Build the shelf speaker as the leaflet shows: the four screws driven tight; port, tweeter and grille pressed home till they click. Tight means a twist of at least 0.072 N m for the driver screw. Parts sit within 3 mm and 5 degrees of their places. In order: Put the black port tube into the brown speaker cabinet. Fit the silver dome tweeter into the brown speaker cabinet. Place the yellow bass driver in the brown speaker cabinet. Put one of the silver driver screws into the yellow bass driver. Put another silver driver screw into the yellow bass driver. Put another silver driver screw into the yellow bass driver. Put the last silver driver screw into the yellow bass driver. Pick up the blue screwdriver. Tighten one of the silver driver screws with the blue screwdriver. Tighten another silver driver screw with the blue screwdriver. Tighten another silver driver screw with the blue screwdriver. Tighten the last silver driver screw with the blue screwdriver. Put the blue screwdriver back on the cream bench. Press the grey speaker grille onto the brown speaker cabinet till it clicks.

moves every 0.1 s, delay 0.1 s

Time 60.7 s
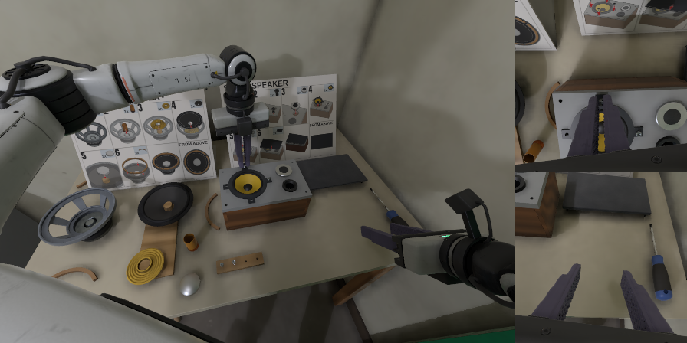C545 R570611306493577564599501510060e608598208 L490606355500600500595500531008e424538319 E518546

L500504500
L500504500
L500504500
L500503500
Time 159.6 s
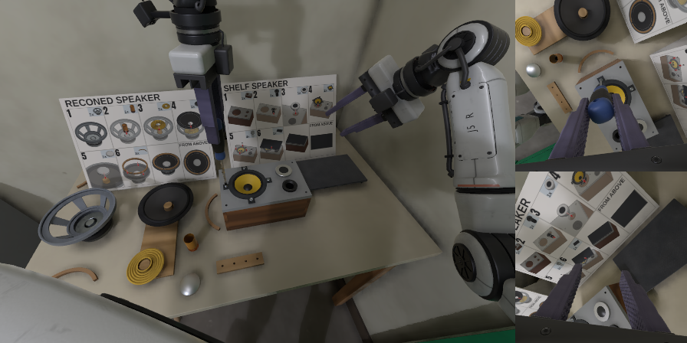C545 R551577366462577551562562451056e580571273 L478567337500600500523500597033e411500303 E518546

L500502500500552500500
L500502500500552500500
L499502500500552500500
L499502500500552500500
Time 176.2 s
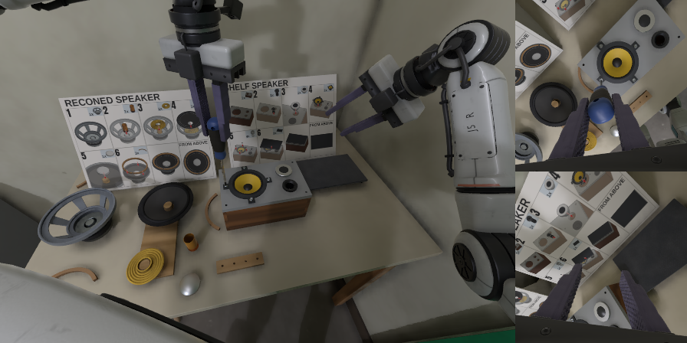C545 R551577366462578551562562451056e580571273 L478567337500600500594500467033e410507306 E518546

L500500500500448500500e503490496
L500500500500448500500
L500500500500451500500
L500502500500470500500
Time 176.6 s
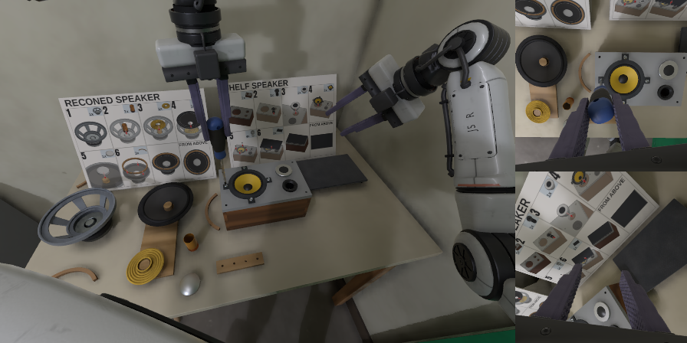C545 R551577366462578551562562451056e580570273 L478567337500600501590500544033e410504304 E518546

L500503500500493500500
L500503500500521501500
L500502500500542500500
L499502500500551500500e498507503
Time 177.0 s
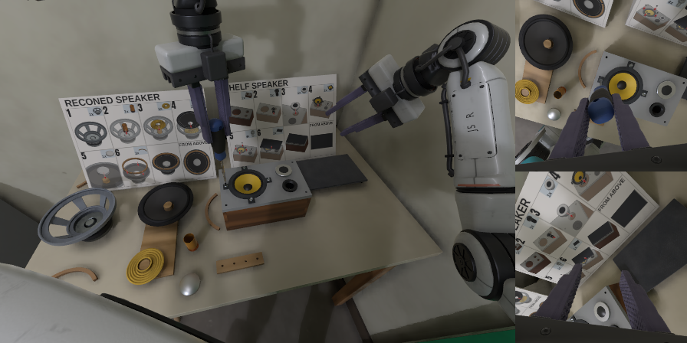C545 R551577366462577551562562451056e580571273 L478567337499600500584500555033e410504305 E518546

L499502500500553500500
L499502501500553500500
L500502501500553500500
L500502501500553500500e499506503
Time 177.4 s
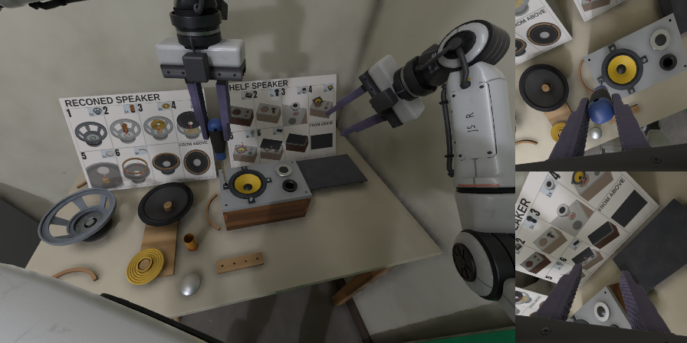C545 R551577366462577551562562451056e580571273 L478568337500600501598500480033e410507306 E518546

L500502500500553500500
L500502500500553500500
L499502500500553500500
L499502501500553500500
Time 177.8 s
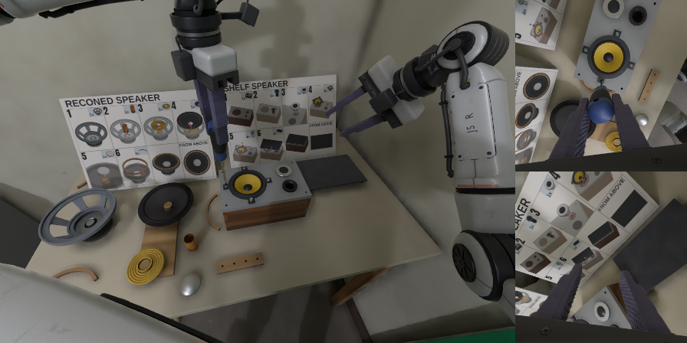C545 R551577366462577551562562451056e580571273 L478568337500600500554500416033e409511308 E518546

L499502501500553500500e499506502
L500502501500553500500
L500502500500553500500
L500502500500553500500
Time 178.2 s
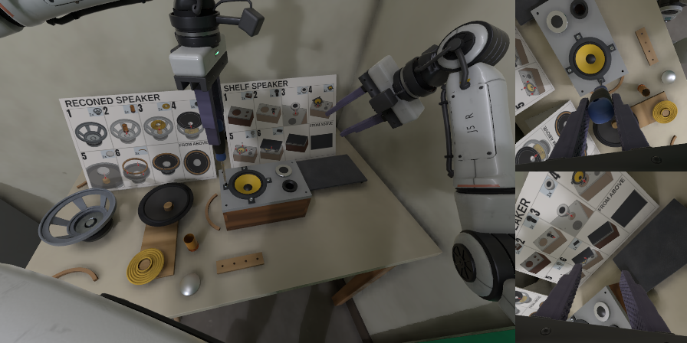C545 R551577366462577551562562451056e580571273 L478568337501600500477500403033e409514309 E518546

L500502500500553500500e499505501
L500502501500553500500
L500502501500553500500
L499502501500553500500
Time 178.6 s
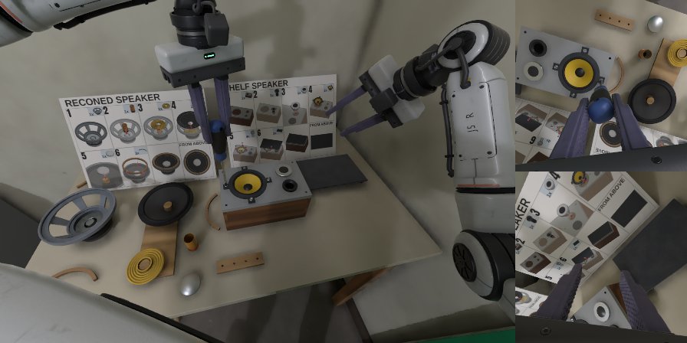C545 R552577366462577551562562451056e580571273 L478568337500600500414500449033e410516310 E518546

L499502500500553500500e499504501
L500502500500553500500
L500502500500553500500
L500502500500553500500
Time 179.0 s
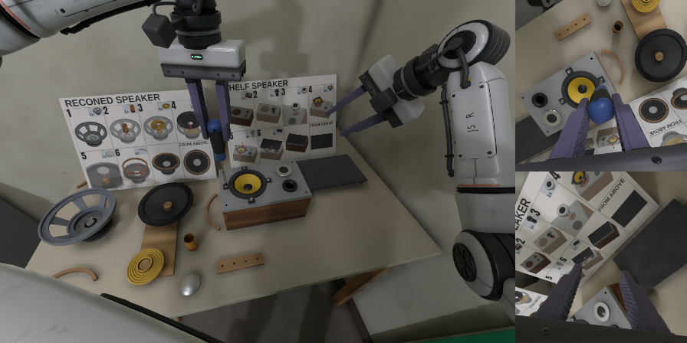C545 R551577366462577551562562451056e580571273 L478568337500600500403500526033e410518311 E518546

L499502500500549500500
L500502500500531500500
hold
L500502501499502500500
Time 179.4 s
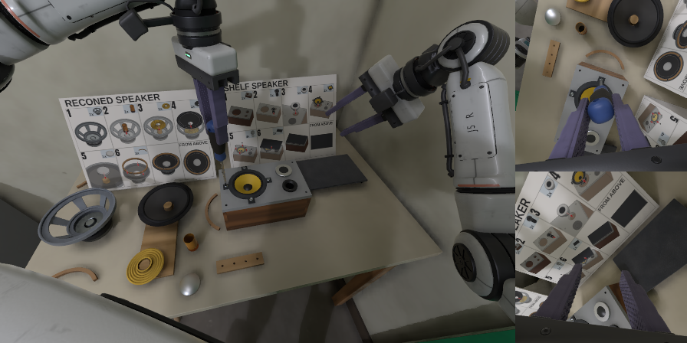C545 R551577366462577551562562451056e580571273 L478568337500600500439500579033e410521312 E518546

hold
hold
L500499499
L500498500500497500500
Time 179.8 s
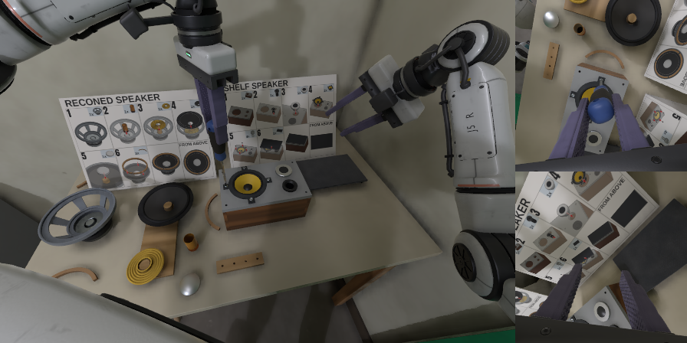C545 R551577366462577551562562451056e580571273 L478568337500600499441500580033e411521312 E518546

L500497500500478500500e497494497
L500498500500458500500
L500499500500449500500
L500500500500448500500
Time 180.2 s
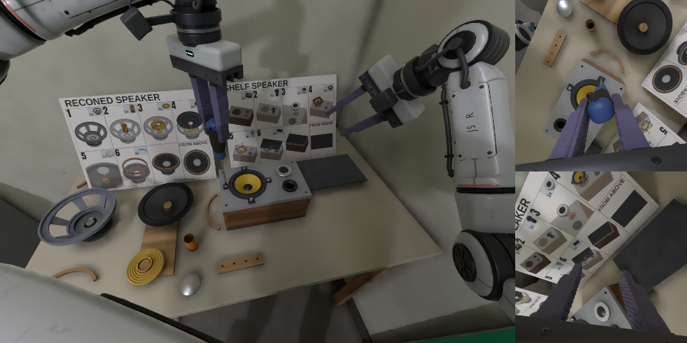C545 R551577366462577551562562451056e580571273 L478567337500600499418500557033e410519311 E518546

L500500500500448500500e497492496
L500500500500448500500
L500499499500448499500
L500500500500448499500
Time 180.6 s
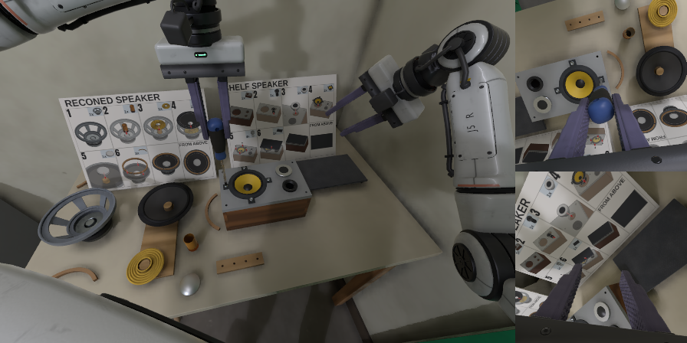C545 R551577366462577551562562451056e580571273 L478567337500600499402500480033e410516310 E518546

L500500500500448500500
L500500500500447500500e500492497
L500499500500447500500
L500499500500448500500
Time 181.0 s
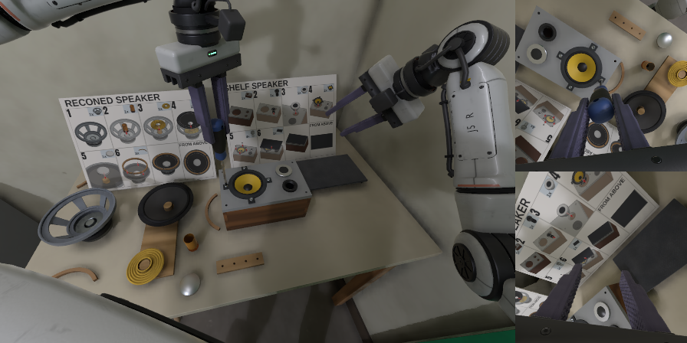C545 R551577366462578551562562451056e580571273 L478567337501600500446500416033e409514309 E518546

L500500500500448500500
L500500500500448500500e499492496
L500500500500448500500
L500499500500448500500
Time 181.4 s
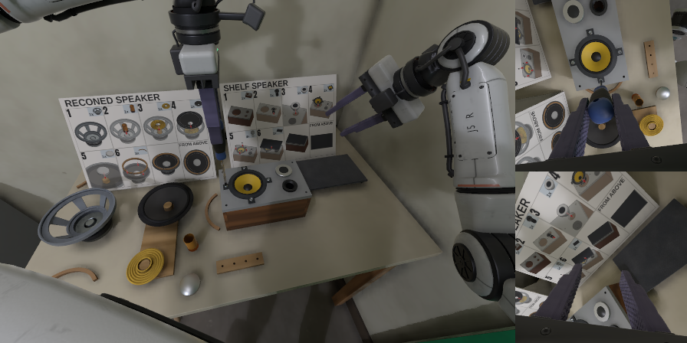C545 R551577366462578551562562451056e580571273 L478567337500600500523500403033e409511308 E518546

L500499500500447500500
L500500500500447500500e501490496
L500500500500448500500
L500500500501448501500
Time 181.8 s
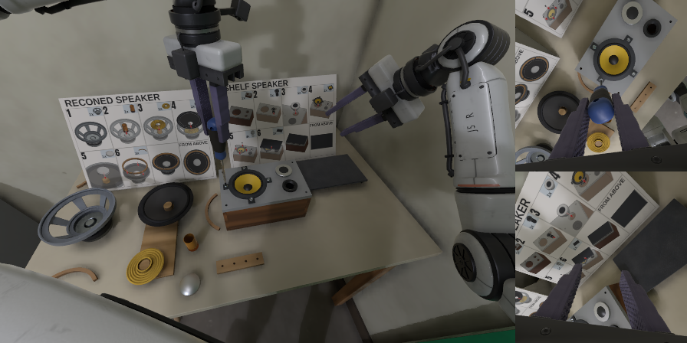C545 R551577366462578551562562451056e580571273 L478567337500600500586500449033e410508306 E518546

L500500500500448500500
L500500500500448500500e502490495
L499499500500447500500
L500499500500451500500
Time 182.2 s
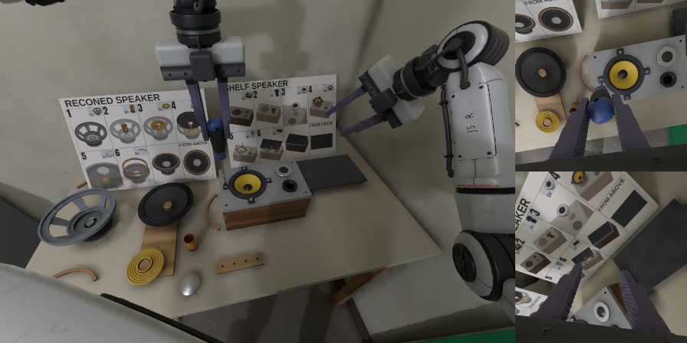C545 R551577366462578551562562451056e580571273 L478567337500600500597500526033e410505305 E518546

L500502500500470500500
L500504500500494500500
L500503500500521500500
L500502500500542501500
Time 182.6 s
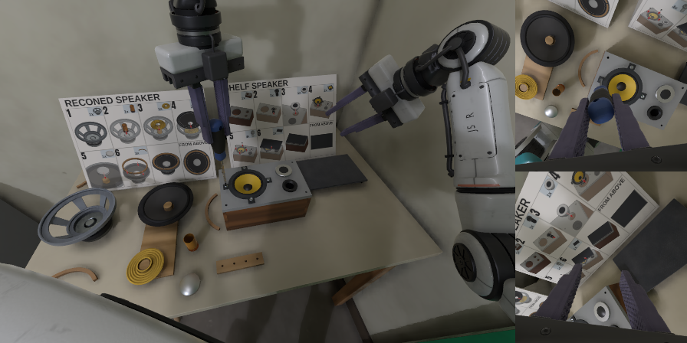C545 R551577366462578551562562451056e580571273 L478568337500600500576500565033e410503304 E518546

L500502500500551501500
L499502500500553500500e498507503
L499502500500553500500
L499502500500553500500
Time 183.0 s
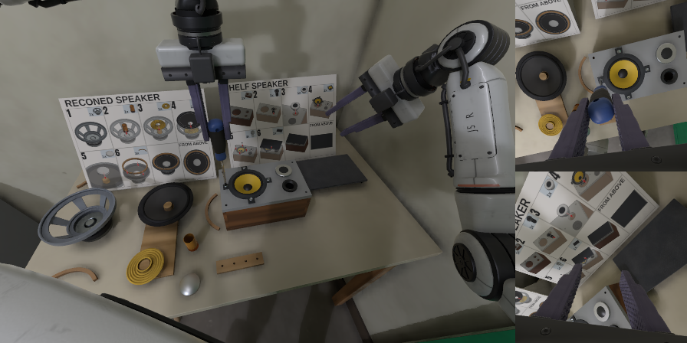C545 R551577366462577551562562451056e580571273 L478568337500600501600500501033e410506306 E518546

L499502501500553500500
L499502501500553500500e499507503
L500502501500553501500
L500502500500553501500
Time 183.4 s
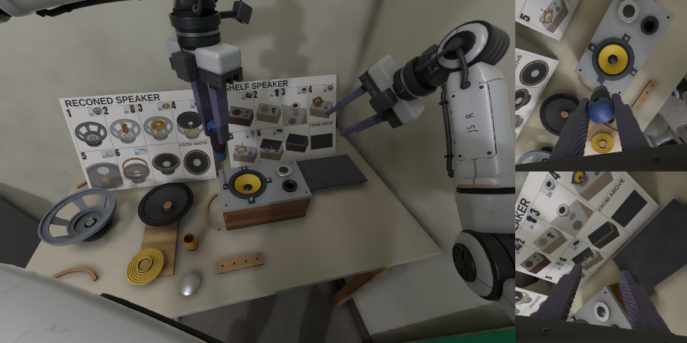C545 R551577366462577551562562451056e580571273 L478568337500600500570500429033e409510307 E518546

L499502500500553500500
L499502501500553500500e499506502
L499502501500553500500
L500502501500552500500
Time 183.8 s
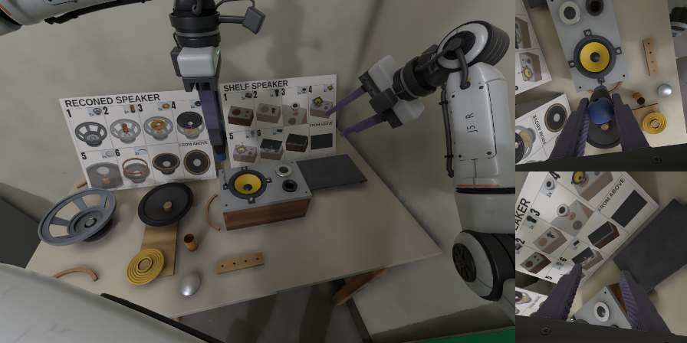C545 R551577366462577551562562451056e580571273 L478568337501600500498500400033e409513308 E518546

L500502500500552500500
L500502500500549500500e500505502
L500502500500532500500
hold
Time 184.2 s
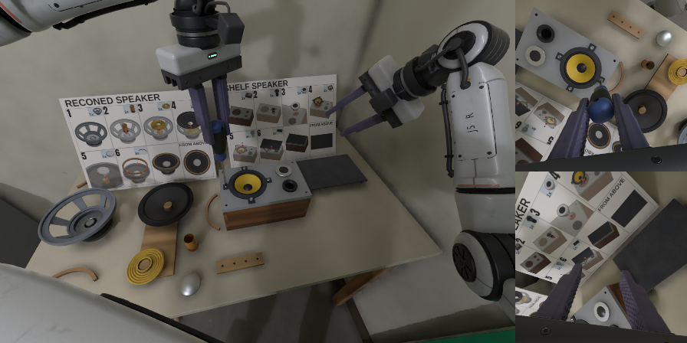C545 R551577366462578551562562451056e580571273 L478568337500600500429500429033e409515310 E518546

hold
hold
L501496499500499500500
L504491498500496500500
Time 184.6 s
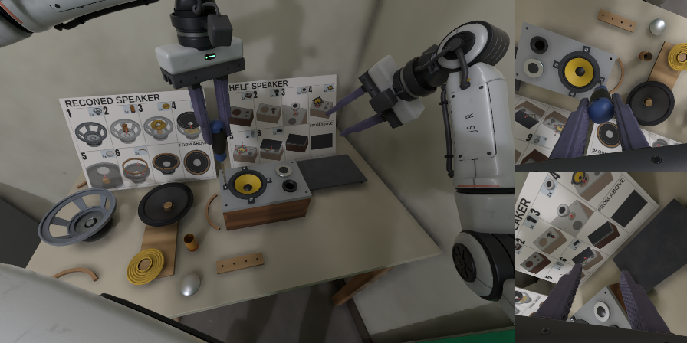C545 R551577366462577551562562451056e580571273 L478568337500600500423500436033e409516310 E518546

L511488493500491500500
L517493488500487500500
R500500500 L520497487500485500500
L520499487500484499500
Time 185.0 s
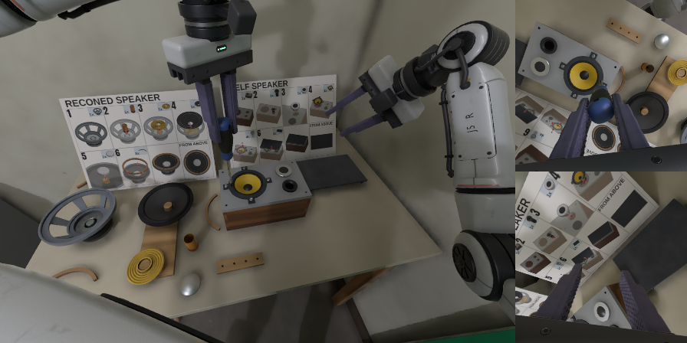C545 R551577366462578551562562451056e580571273 L483565334500600500434500425033e413513310 E518546

L519499487500484499500
L519499487500485500500
L518500487500486500500e514490500
L516500489500484500500
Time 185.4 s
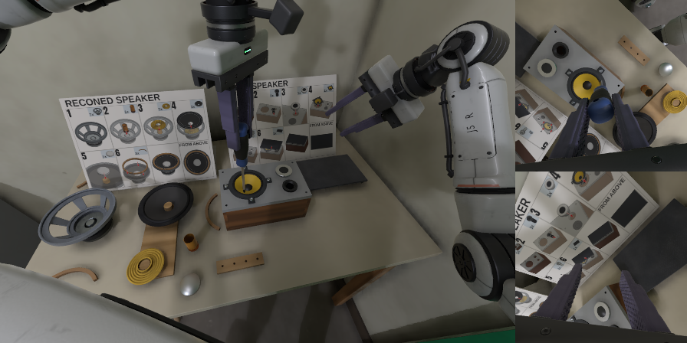C545 R551577366462578551562562451056e580571273 L492564328500600500453500412033e419510311 E518546

L510499494500472499500
L503500498500459499500
L500500500500453500500
L500499500500452500500e500489494
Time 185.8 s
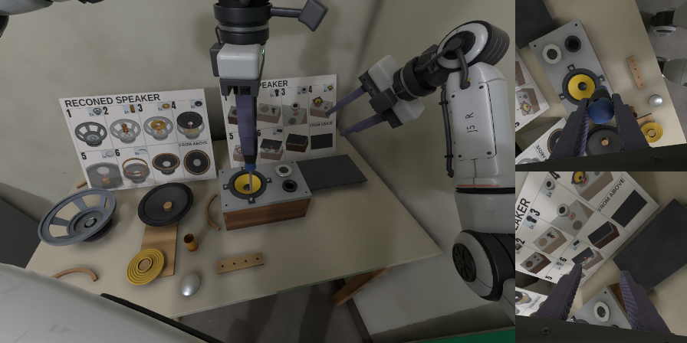C545 R551577366462578551562562451056e580571273 L496564325500600500501500400033e422507310 E518546

L500499500500452500500
L500500500500452500500
L500500500500452500500
L500500500500452500500e501488493
